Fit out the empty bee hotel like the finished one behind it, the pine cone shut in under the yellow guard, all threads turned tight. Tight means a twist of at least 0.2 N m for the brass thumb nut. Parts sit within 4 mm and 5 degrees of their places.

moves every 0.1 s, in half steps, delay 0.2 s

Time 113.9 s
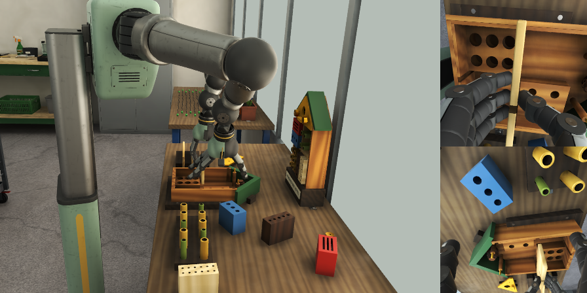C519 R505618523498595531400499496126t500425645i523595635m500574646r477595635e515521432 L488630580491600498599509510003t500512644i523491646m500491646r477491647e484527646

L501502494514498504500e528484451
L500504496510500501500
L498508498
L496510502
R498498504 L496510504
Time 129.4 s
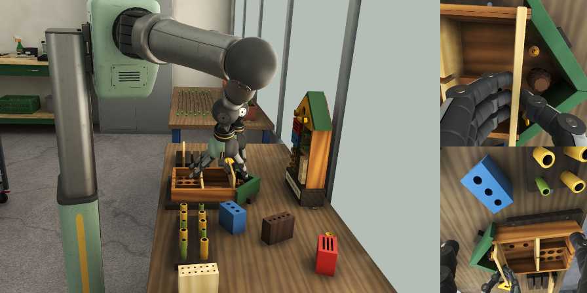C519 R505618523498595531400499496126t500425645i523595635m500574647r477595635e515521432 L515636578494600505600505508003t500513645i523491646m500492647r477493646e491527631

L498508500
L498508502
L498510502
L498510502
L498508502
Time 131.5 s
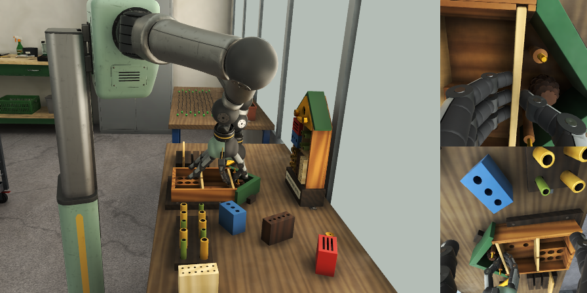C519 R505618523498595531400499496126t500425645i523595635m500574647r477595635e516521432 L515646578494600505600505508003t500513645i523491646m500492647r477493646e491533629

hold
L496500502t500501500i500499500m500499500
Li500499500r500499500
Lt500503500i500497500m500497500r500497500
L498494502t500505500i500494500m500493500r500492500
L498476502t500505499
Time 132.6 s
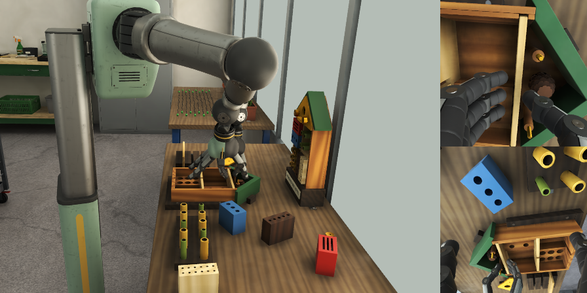C519 R505618523498595531400499496126t500425645i523595635m500574647r477595635e516521432 L514639580494600505600505508018t500519645i523484647m500484647r477483647e490529633

L439498594498498502500e446488587
L439500592e440486584
L439500592498500500500
L439500594498500500500
L439500594
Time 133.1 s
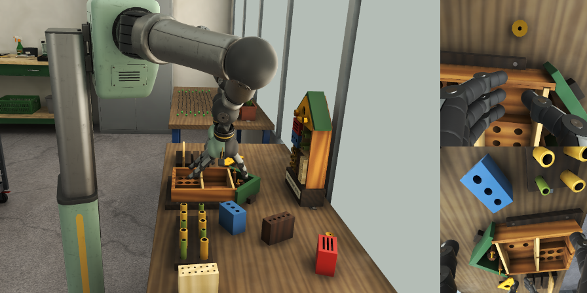C519 R505618523498595531400499496126t500425645i523595635m500574647r477595635e515521432 L501636603494600503599506509017t500518645i523484647m500483647r477483647e478523656

L439500594
L439500594498500500500
L439500594e395498559
L439500592498500502500e392502550
L439500592e391506540
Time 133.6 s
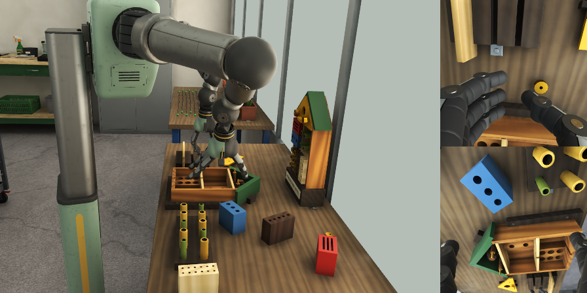C519 R505618523498595531400499496126t500425645i523595635m500574647r477595635e515521432 L485636629495600502599505509017t500518645i523484647m500483647r477483647e455520677

L441498592500498500500e388506532
L441500592498498500500e395498522
L442502590
L444510584
L464530554500500500500
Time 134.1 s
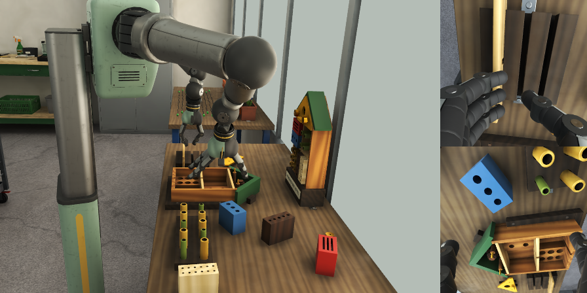C519 R505618523498595530400499496126t500425645i523595635m500574647r477595635e515521432 L470636655494600500599506510017t500518645i523484647m500483647r477483647e424520688

L486548521e498524498
L498548502e519528496
L500536496e516518498
L500518498500500500500e510508499
Le506506499
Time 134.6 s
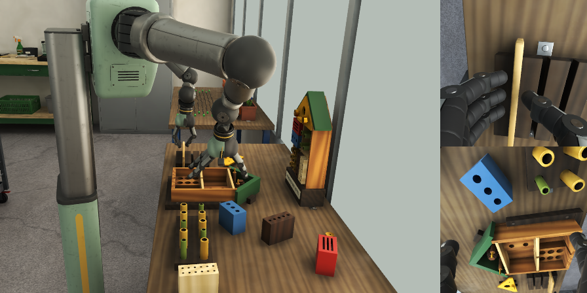C519 R505618524498595530400499496126t500425645i523595635m500574647r477595635e515520432 L463645667494600499599506509017t500518645i523484647m500483647r477483647e415524688

hold
hold
hold
L500498498
L500498496
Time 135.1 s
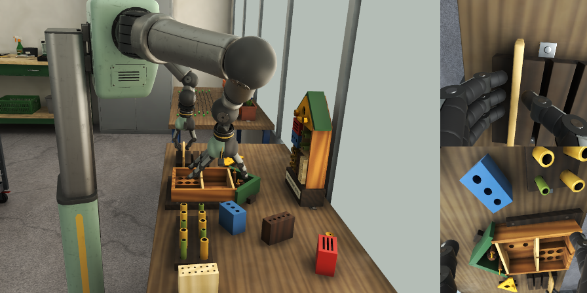C519 R505618523498595530400499496126t500425645i523595635m500574647r477595635e515521432 L463647667494600499599506510017t500518645i523484647m500483647r477483647e416525688

L500498496
hold
hold
Lt500498500i500502500m500503500r500502500
L500498498500498500500t500495500i500505500m500506500r500505500
Li500505500r500505500
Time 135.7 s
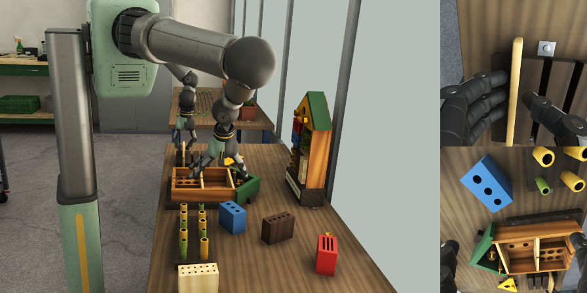C519 R505618524498595530400499496126t500425645i523595635m500574647r477595635e515521432 L463647667494600499599506509017t500518645i523484647m500483647r477483647e416525688

Lt500495500i500505500m500506500r500505500
Lt500495500i500505500m500506500r500505500
Lt500497500i500505500m500506500r500505500
Lt500499500i500501500m500502499r500501500
Lt500490496i500504498m500506497r500504498
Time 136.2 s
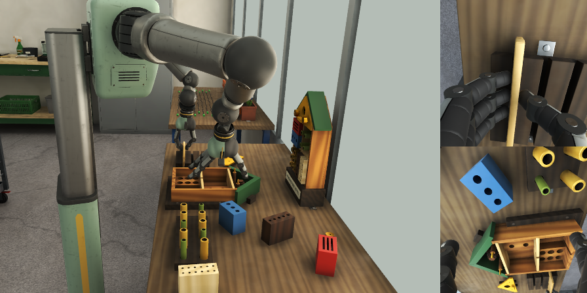C519 R505618523498595530400499496126t500425645i523595635m500574647r477595635e515521432 L463647667494600499599506510006t500513645i523490647m500490648r477489647e417525688

L498500500t500482491i500509496m500510495r500508496
L498496500t500476487i500512494m500513494r500512494
L498478500
L498454498i500512495m500514494r500512495
L498428496500484500500
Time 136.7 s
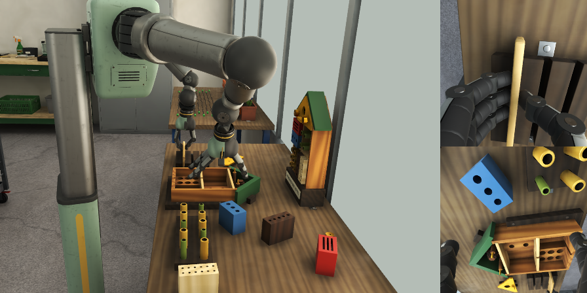C519 R505618524498595530400499496126t500425645i523595635m500574647r477595635e515521432 L463647667494600499599506510003t500512645i523491647m500491647r477491646e416525688

L499414488500466500500
L507426456500456500500
L515450421500452500500
L519474400500452500500e552500500
L520486394500454500500e573504494
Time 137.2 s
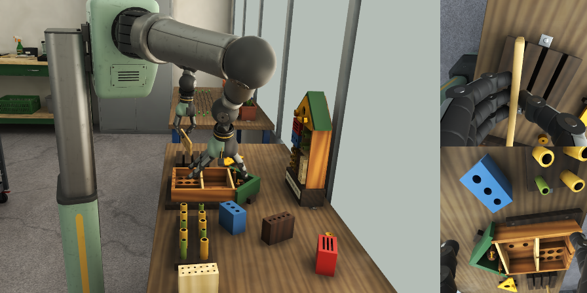C519 R505618524498595530400499496126t500425645i523595635m500574647r477595635e515521432 L464629661495600498594506535003t500512645i523491647m500491647r477491647e410520689

L520492394500456502500
L520492390498456500500
L518492391500456500500
L520490390500454500500e602516473
L520492392498454500500e603514463
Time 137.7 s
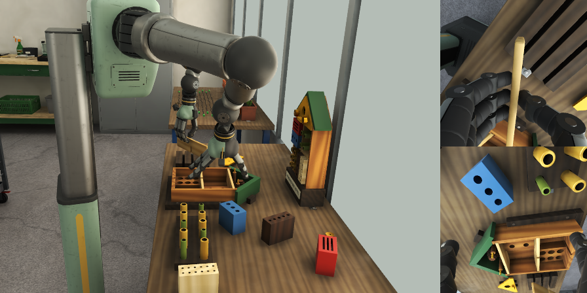C519 R505618523498595530400499496126t500425645i523595635m500574647r477595635e516520432 L469626632496600495571506570003t500512645i523491647m500491647r477491647e428522687

L520490390498454500500
L520490392500456500500
L520492392500456500500e615502426
L518492391498456500500e608496420
L518492391498454498500e601494409
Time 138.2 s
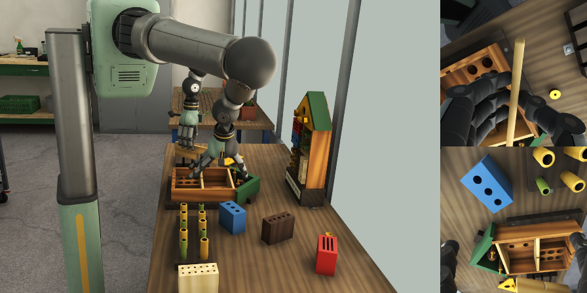C519 R505618523498595530400499496126t500425645i523595635m500574647r477595635e515521432 L474624602497600494538507592003t500512645i523491647m500491647r477491647e456527675

L515502399500454500500e589498405
L514514411500454500500e570510411
L508528449498464500500
L500538484498478498500
L498528504498490498500
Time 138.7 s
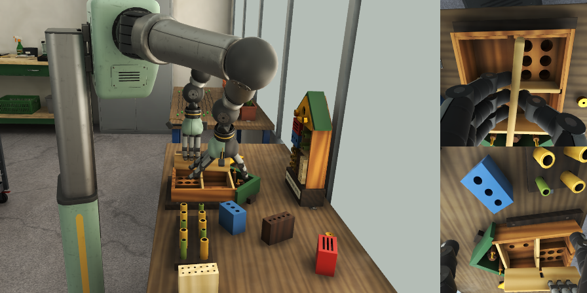C519 R505618523498595531400499496126t500425645i523595635m500574647r477595635e515521432 L479625575500600493497507600003t500512645i523491647m500491647r477491647e482527650

hold
hold
L498498498500500500500
hold
L496502500
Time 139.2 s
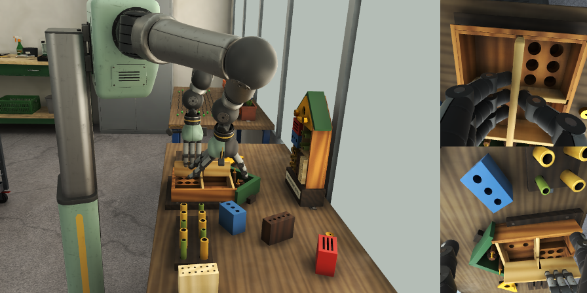C519 R505618523498595530400499496126t500425645i523595635m500574647r477595635e516521432 L479630575501600492490508599003t500512645i523491647m500491647r477491647e482532649

L494506499498498498500
L494510501
L496510502
L498508500
L498508500
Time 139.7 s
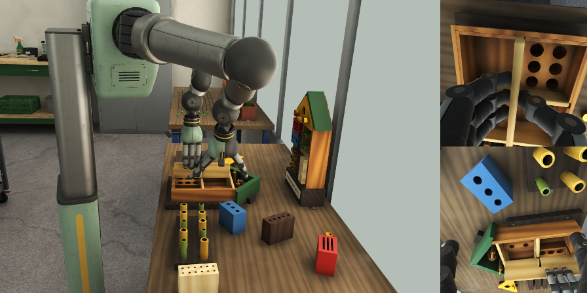C519 R505618523498595530400499496126t500425645i523595635m500574647r477595635e515521432 L479632574501600492489508599003t500512644i523491647m500491647r477491647e481533649

L498510502
L498510502
L498510502
L496508502
L496508502
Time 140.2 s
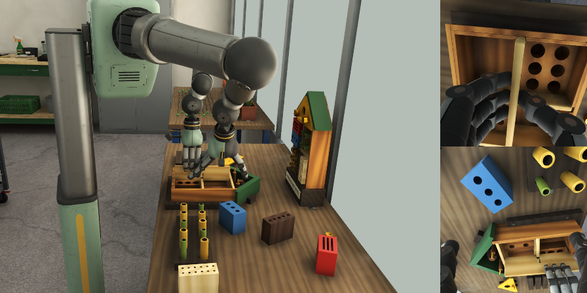C519 R505618523498595531400499496126t500425645i523595635m500574647r477595635e515521432 L479634574501600492490508599003t500512644i523491647m500491647r477490647e481535648

L498508500
L498510500
L498510500
L498510502
L498508502
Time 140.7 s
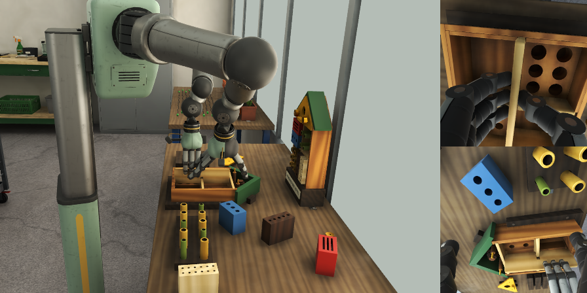C519 R505618523498595531400499496126t500425645i523595635m500574647r477595635e515521432 L479637574501600492490508599003t500512644i523491647m500491647r477490647e480537648

L496508502
L496510500
L498510500
L498510502
L498508502
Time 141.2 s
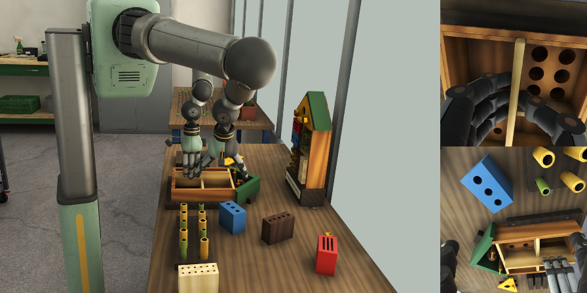C519 R505618523498595531400499496126t500425645i523595635m500574647r477595635e515521432 L479640574501600492490508599003t500512644i523491647m500491647r477490647e480539648

L496508500
L496510500
L498510500
L498508500e502500496
L498508500
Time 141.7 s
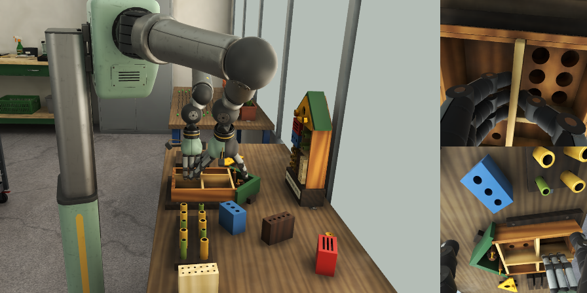C519 R505618523498595531400499496126t500425645i523595635m500574647r477595635e515521432 L479643574501600492490508599003t500512644i523491647m500491647r477490647e479541648

L498510500
L496510500
L496510500
L498508500
L498506500
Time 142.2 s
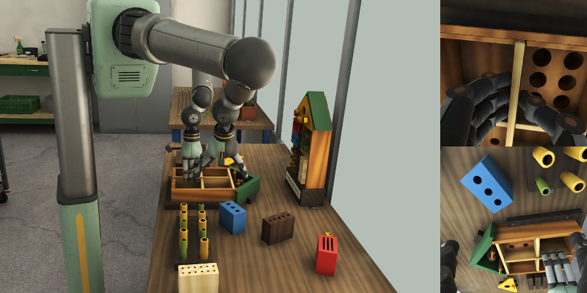C519 R505618523498595531400499496126t500425645i523595635m500574647r477595635e515521432 L479646574501600492489508599003t500512644i523491647m500491647r477491647e479542647

hold
hold
L498498500
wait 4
Lt500479489r500513494
hold
hold
L498500500t500485493i500509496m500510496r500509496
L498500500500498500500t500495498i500503499m500503499r500503499
Lt500501500i500499500m500499500r500499500
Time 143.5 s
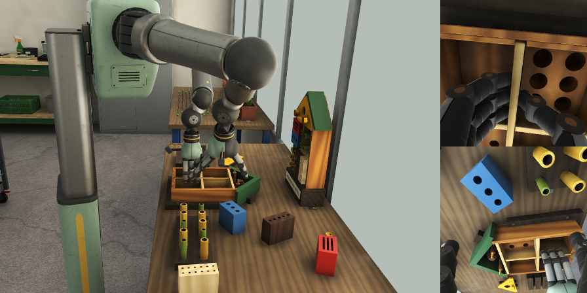C519 R505618523498595531400499496126t500425645i523595635m500574647r477595635e515521432 L479647574501600492489508599003t500512645i523491647m500491647r477491647e479543647

hold
Li500499500m500499500r500499500
Lt500500499i500499500m500499500r500499500
Lt500503500i500496500m500497500r500497500
L496498502t500505500i500494500m500493500r500495500
L496480502500504500500t500506500m500494500
L499460506500508500500t500503500
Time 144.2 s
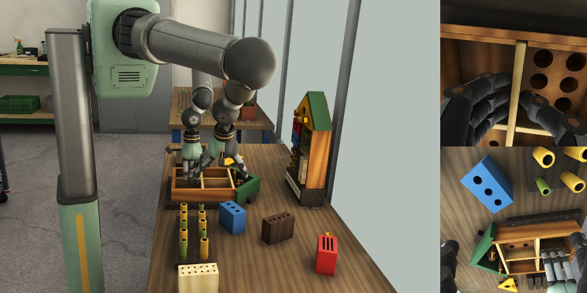C519 R505618523498595531400499496126t500425645i523595635m500574647r477595635e515521432 L479647574501600492489508599010t500516645i523488647m500488647r477488647e479543647

L507452525500524500500t500501500m500499499
L515456550502540500500t500499500
L524476577502546500500
L530498594500546500500
L533508602500546500500e455462559
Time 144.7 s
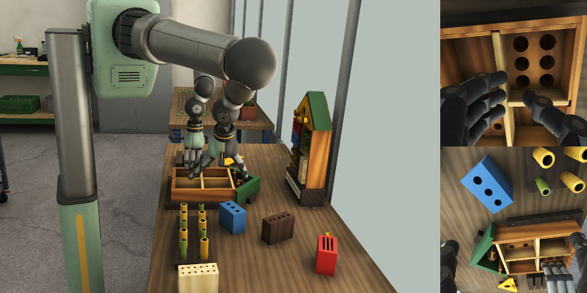C519 R505618523498595531400499496126t500425645i523595635m500574647r477595635e515521432 L481637581500600493510507599018t500519645i523484647m500484646r477484647e478535652

L531508602500546500500e461464546
L531506600500548500500e463466540
L531508598500546500500
L533508600500546500500e464488530
L531508598500546500500e465500526
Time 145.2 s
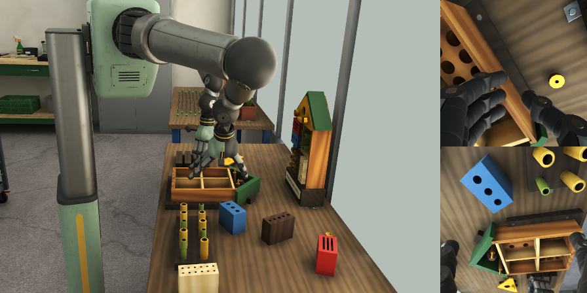C519 R505618523498595530400499496126t500425645i523595635m500574647r477595635e515521432 L491639608497600493551507586017t500518645i523484647m500484646r477484647e467525667

L531508600502548500500
L531506598502548498500e480496514
L533506598500546498500e485502510
L531508598500546500500e491504505
L531508600500546500500e496506502
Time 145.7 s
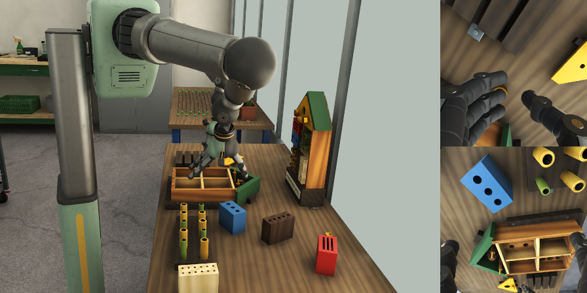C519 R505618523498595530400499496126t500425645i523595635m500574647r477595635e515521432 L501641635495600496582507556017t500518645i523484647m500484646r477484647e459523674

L529508596500546498500e502506498
L528506590502544498500e507504495
L526504575502536498500e517502490
L516502552502524500500
L509500527500514500500
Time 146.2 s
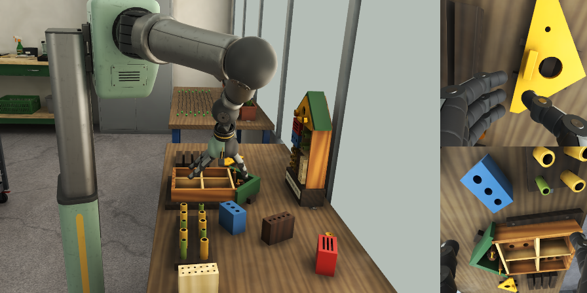C519 R505618523498595530400499496126t500425645i523595635m500574647r477595635e515521432 L510644661494600498598506519017t500518645i523484647m500484646r477484647e458524674

L501500510
L498498502
hold
hold
hold
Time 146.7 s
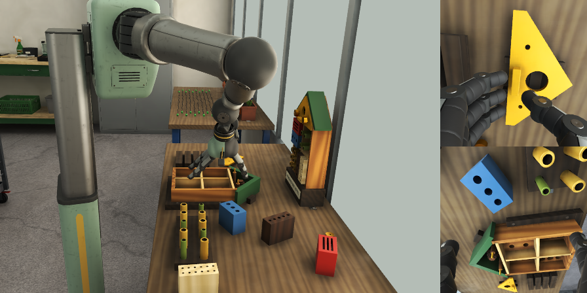C519 R505618523498595530400499496126t500425645i523595635m500574647r477595635e515521432 L512644666494600498599506510017t500518645i523484647m500484646r477484647e460523673

hold
hold
L496500500
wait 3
L500518500t500502500i500497500m500497500r500497500
L500540500502502498500
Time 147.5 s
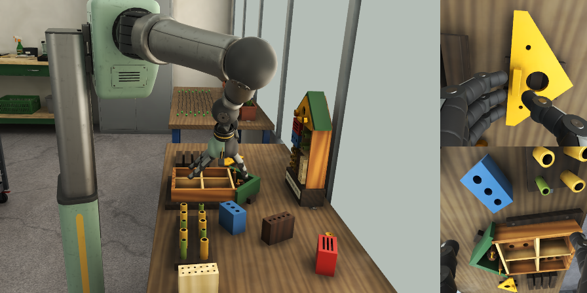C519 R505618523498595530400499496126t500425645i523595635m500574647r477595635e515521432 L512645666494600498599506510017t500518645i523484647m500484646r477484647e460524673

L500546498t500502500
L498538500
L498522500
hold
hold
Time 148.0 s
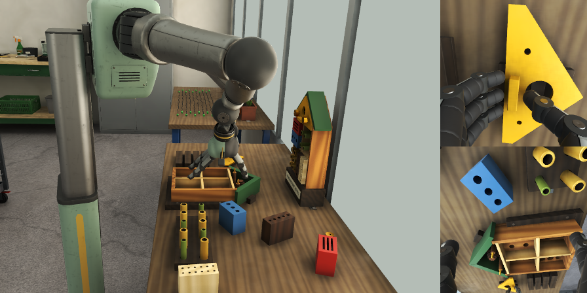C519 R505618523498595530400499496126t500425645i523595635m500574647r477595635e515521432 L513654666494600499599506509022t500520645i523481647m500481646r477481647e462529671

hold
hold
L498498500500498500500t500498500i500502500m500501500r500503500
Lt500495500i500506500m500504500r500506500
hold
Lt500495500i500506499m500504500r500506499
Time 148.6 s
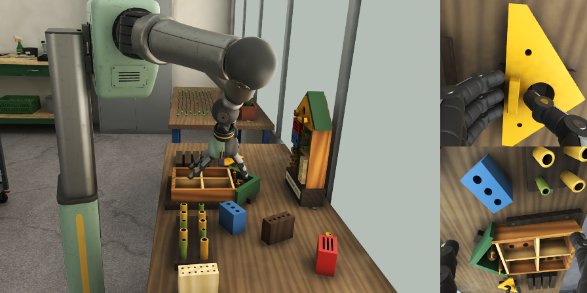C519 R505618523498595530400499496126t500425645i523595635m500574647r477595635e515521432 L513654666494600499599506510022t500520645i523481647m500481646r477481647e462530670

L498498500t500495500i500506499m500505500r500506499
Lt500495500i500505500r500506500
Lt500501500i500499500m500505500r500501500
Lt500501500i500499500m500505500
Lt500498499i500502499m500500499r500502499
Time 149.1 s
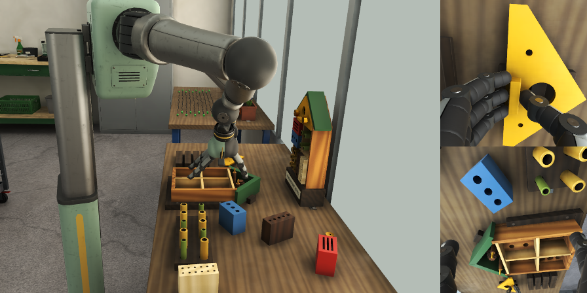C519 R505618523498595530400499496126t500425645i523595635m500574647r477595635e515521432 L512654666494600499599506510010t500515645i523488647m500487646r477489647e462530670

L498496500t500488496i500506498m500503498r500507498
L498478500t500480491i500511496m500507497r500511496
L498452500t500475488i500513495m500511496r500513495
L498422498
L499404492500502498500r500513494
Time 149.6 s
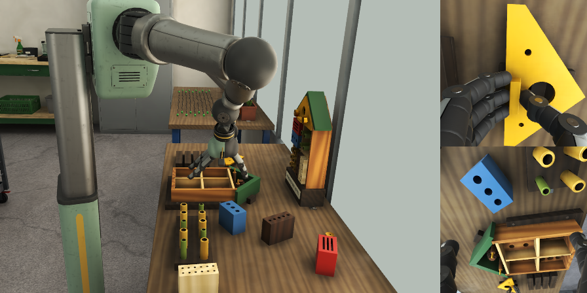C519 R505618523498595530400499496126t500425645i523595635m500574647r477595635e515521432 L513653666494600499599506510008t500514645i523489646m500489646r477490647e461529671

L500410464t500477488
L501430434500500498500
L506458410e519478488
L507482398e535490476
L510490390500500498500
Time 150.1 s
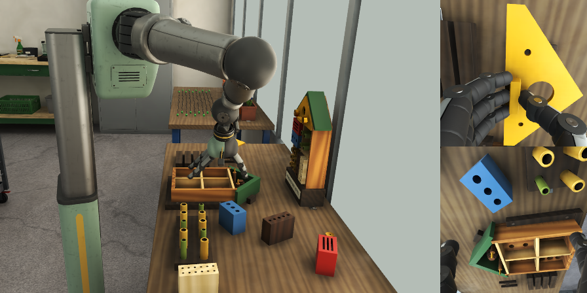C519 R505618523498595530400499496126t500425645i523595635m500574647r477595635e515521432 L513631659496600500599504509007t500514645i523489646m500489646r477490647e457516676

L508492392
L506492394
L506492394498500498500
L506490392
L506490392500500498500e554502446
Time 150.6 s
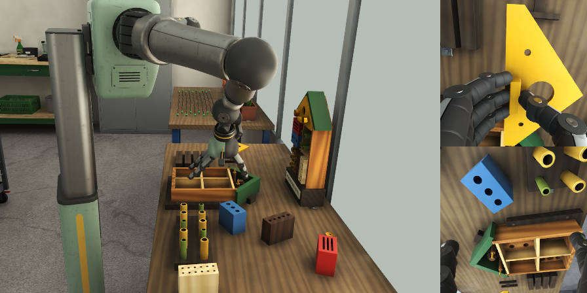C519 R505618523498595530400499496126t500425645i523595635m500574647r477595635e515521432 L515628631497600500599503510006t500514645i523489646m500489646r477490647e467516668

L508492392500500498500
L508492392
L506492394500500498500
L506492396
L507506404498502496500
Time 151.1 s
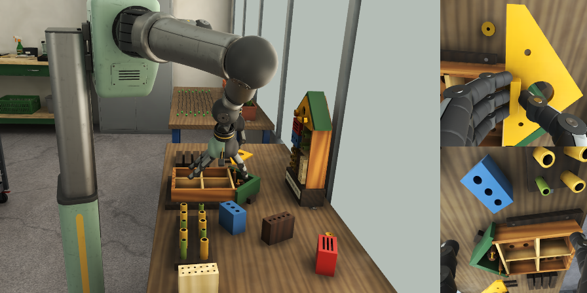C519 R505619523498595530400499496126t500425645i523595635m500574647r477595635e516520432 L516626601499600500600501510006t500514645i523489646m500489646r477490647e480518654

L505520422
L501534456
L497538488
L498526504
L498508504500500498500
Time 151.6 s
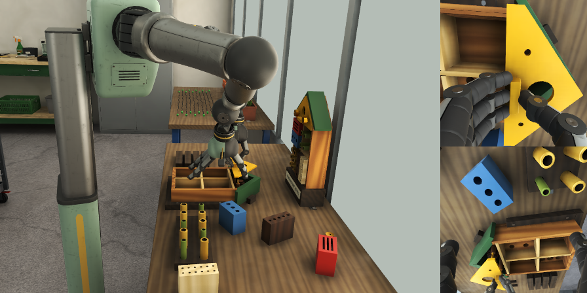C519 R505618523498595531400499496126t500425645i523595635m500574647r477595635e516520432 L518630578500600500600500509006t500514645i523489646m500489646r477490647e489524637

hold
hold
hold
hold
hold
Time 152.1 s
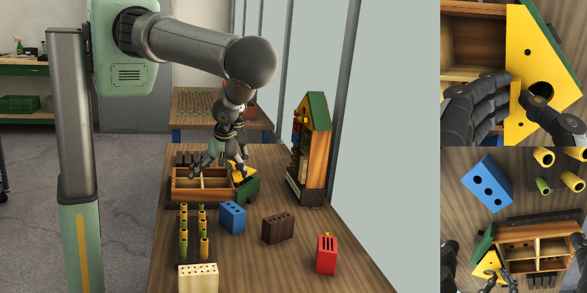C519 R505618523498595531400499496126t500425645i523595635m500574647r477595635e516520432 L518633578501600500600499509006t500514645i523489646m500489646r477490647e489526637

L498498504
hold
hold
hold
L496500500
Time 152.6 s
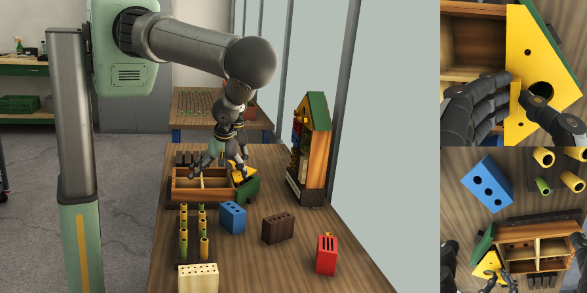C519 R505618523498595531400499496126t500425645i523595635m500574647r477595635e516520432 L518633579501600500600499509006t500514645i523489646m500489646r477490647e489526637

L496504502500502500500
L496508502500504500500
L498508502
L498508502
L496508502
L496510500
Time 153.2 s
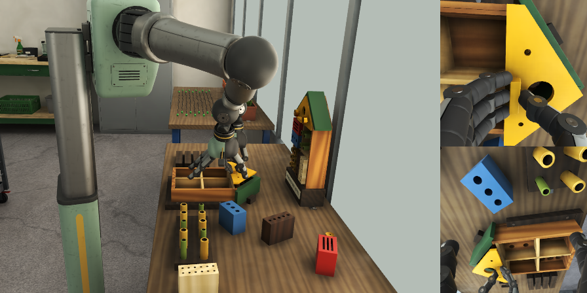C519 R505618523498595531400499496126t500425645i523595635m500574647r477595635e516520432 L518635579501600500600499507006t500514645i523489646m500489646r477490647e489527637

L498510500
L498508502
L498508502
L498508502
L498508502
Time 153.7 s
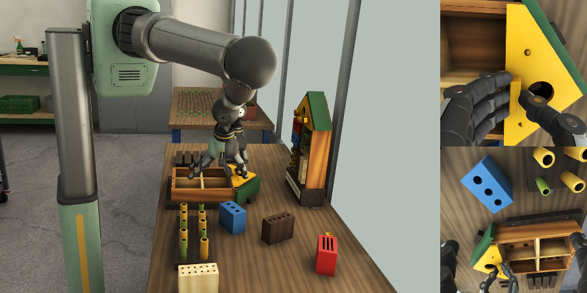C519 R505618523498595531400499496126t500425645i523595635m500574647r477595635e516520432 L518638579501600500600499507006t500514645i523489646m500489646r477490647e489529636

L496506502
hold
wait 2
L498500502t500488495i500507497m500505498r500507497
Lt500501500i500501500m500501500r500501500
L498500502500498500500i500499500m500499500r500499500
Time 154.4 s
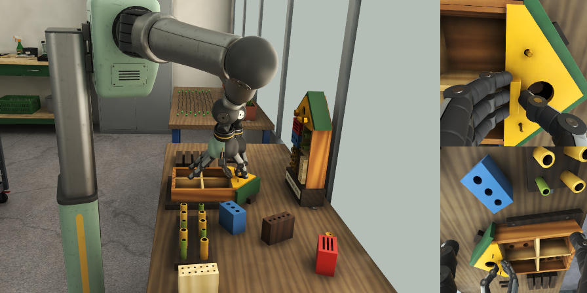C519 R505618523498595531400499496126t500425645i523595635m500574647r477595635e516520432 L517640579501600500600499507007t500514645i523489647m500489646r477490647e489530636

hold
Lt500500499i500499500m500499500r500498500
Li500498500m500498500
Lt500504499i500494500m500495500r500494500
L498498500t500506500i500491500m500493500r500490500
L498486500m500495500r500490500e504486500
L498472500500502500500t500502500i500497500r500496500
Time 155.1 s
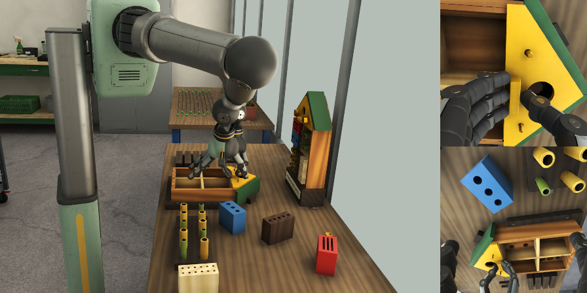C519 R505618523498595531400499496126t500425645i523595635m500574647r477595635e516520432 L518640579501600500600499508013t500517645i523486647m500486646r477488646e489530636

L498458502
L498450502i500501500
L496458502
L496472500
L498486500
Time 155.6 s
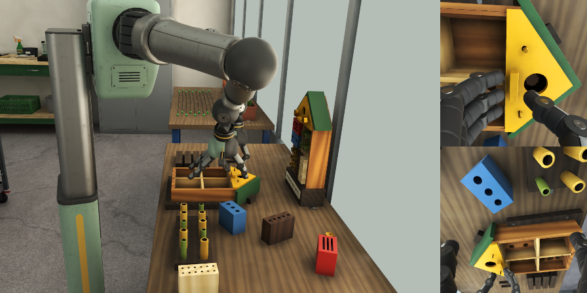C519 R505618523498595531400499496126t500425645i523595635m500574647r477595635e515521432 L518632579501600500600499507022t500521645i523480647m500481646r477480646e489524637

hold
hold
hold
hold
B495506494
B487516484
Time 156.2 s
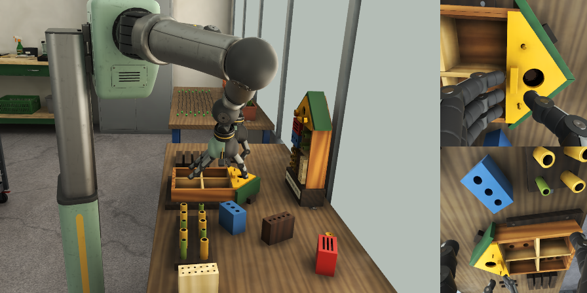C519 R505618523498595531400499496126t500425645i523595635m500574647r477595635e515521432 L518628579501600500600499507022t500521645i523481647m500481646r477480646e489522638

B478527474
L487494505498500498500 B471536466
B466544459
B463548454
B464548455
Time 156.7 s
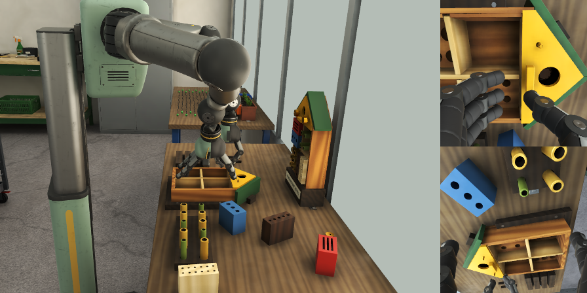C519 R493619523500595531400499503126t500425645i523595635m500574647r477595635e497521432 L509629578500600500600500500022t500521645i523481647m500481646r477480646e484522640

B466545457
B470539462
B477529471
B485519481
B493509491
